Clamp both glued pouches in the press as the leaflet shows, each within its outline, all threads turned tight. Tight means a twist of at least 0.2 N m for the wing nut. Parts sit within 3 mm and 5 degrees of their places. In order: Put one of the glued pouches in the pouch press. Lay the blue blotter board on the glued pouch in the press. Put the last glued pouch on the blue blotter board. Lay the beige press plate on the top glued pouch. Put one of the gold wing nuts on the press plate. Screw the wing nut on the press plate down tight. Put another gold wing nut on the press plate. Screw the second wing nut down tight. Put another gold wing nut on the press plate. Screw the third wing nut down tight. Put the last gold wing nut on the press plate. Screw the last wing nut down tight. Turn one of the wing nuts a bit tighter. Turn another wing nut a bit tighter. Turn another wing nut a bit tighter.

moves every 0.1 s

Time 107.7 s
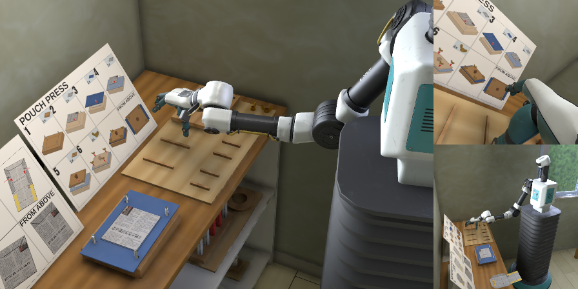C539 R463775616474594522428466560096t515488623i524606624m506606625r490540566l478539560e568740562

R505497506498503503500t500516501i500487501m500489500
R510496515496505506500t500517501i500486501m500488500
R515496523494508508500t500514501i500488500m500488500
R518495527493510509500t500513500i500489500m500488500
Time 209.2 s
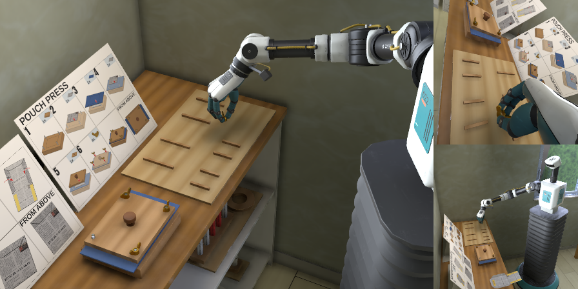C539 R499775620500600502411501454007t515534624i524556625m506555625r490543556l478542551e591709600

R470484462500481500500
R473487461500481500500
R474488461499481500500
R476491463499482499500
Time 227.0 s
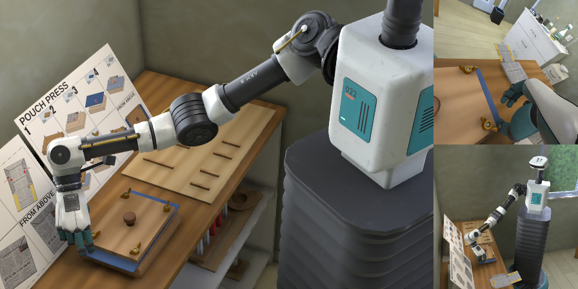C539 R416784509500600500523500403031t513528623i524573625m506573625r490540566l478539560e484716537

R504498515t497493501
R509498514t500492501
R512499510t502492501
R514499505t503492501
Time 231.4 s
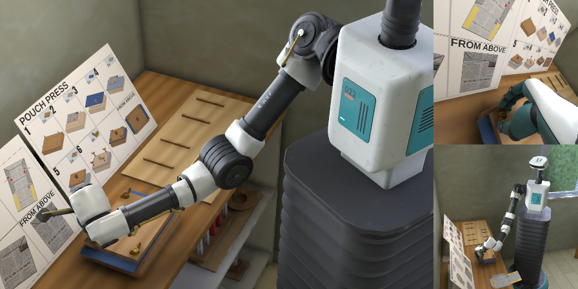C539 R417784516499600500474499597022t511528624i524563625m507565626r490540566l479539559e502730517

Rt513510498m498492496
Rt513511498
Rt513511498m498491496
Rt513510498i500502500m498492496
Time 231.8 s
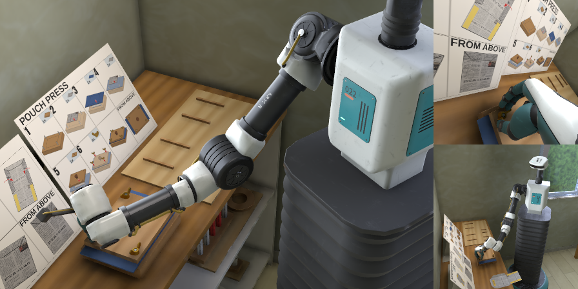C539 R418784516499600500474499597021t513528625i524563625m506565626r490540566l479539559e502730517

R502498500500498500500t513507498i500504501m498495497
R502498500500494500500t513506497i500504500
R502497500500490500500t513506498m498495497
R501497500500486500500t513505498m499496497
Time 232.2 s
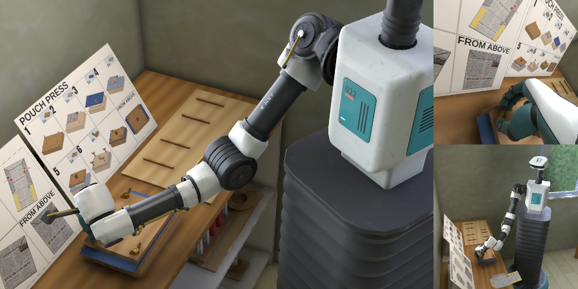C539 R418784516499600500466499594023t515529624i524567625m506566625r490540566l479539559e504732518

R501497500500483500500
R501496500500483500500
R500495499500486500500t508504499m499498499
R499495498499490501500t505503499
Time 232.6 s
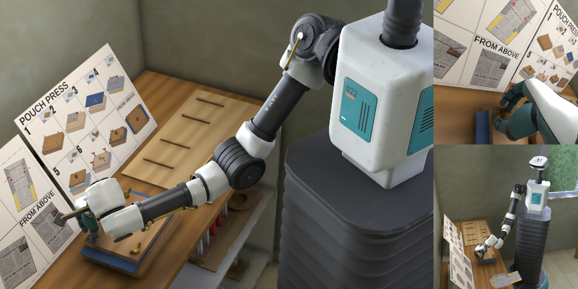C539 R418784517500600501443499582022t521529624i524567625m505564623r490540566l479539559e509736522

R499490498499493501500m500499500
R500483499500495500500t502502500m500500501
R500476499500497500500t500502500m501502501
R502474500t495498500m501503501
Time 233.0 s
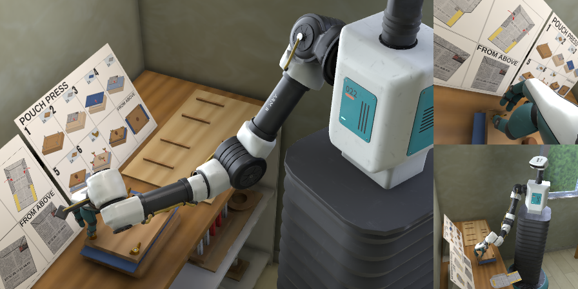C539 R418777516500600500438500579021t523530624i524567625m505565624r490540566l479539559e510737524

R502479500500499500500t493496501m501503501
Rt494496501m501502501
R501497499
Rt498499500
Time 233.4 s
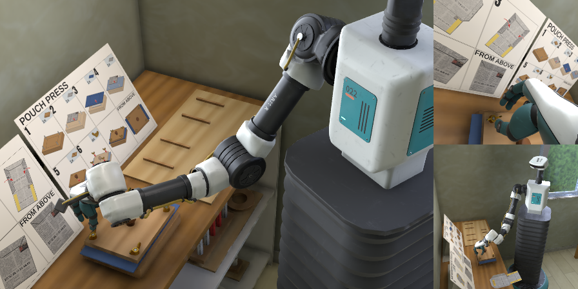C539 R418774516500600500438500578026t516526625i524567625m506567625r490540566l479539559e509737524

Rt499500500
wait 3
R501498499
hold
hold
R501498500
B497499503
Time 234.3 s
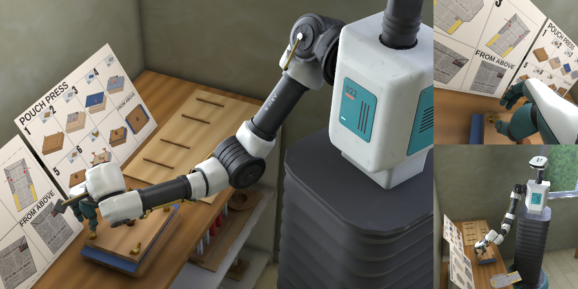C539 R418774516500600500438500578027t515526625i524567625m506567625r490540566l479539559e509737524

B490495509
B480491517
B470487525
B462483532
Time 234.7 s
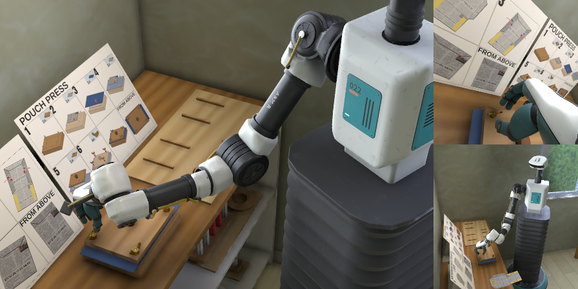C539 R421774515500600501434500575027t515526625i524567625m506567625r490540566l479539559e513737528

B455480537
B452478540
B452478541
B455479540
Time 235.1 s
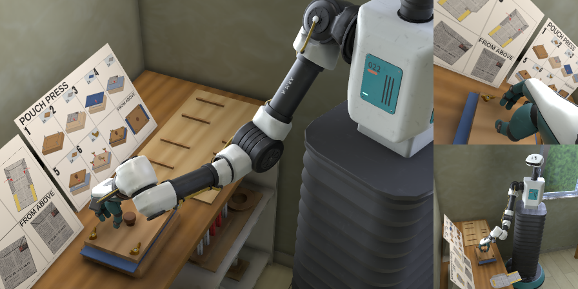C539 R432773517500600500426500567027t515526625i524567625m506567625r490540566l479539559e521737539

B459481536
B464484530
B473488523
B483492515
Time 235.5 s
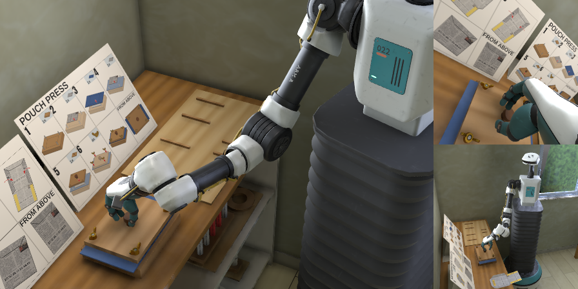C539 R440773518500600500420500560027t515526625i524567625m506567625r490540566l479539559e526737547

hold
hold
hold
hold
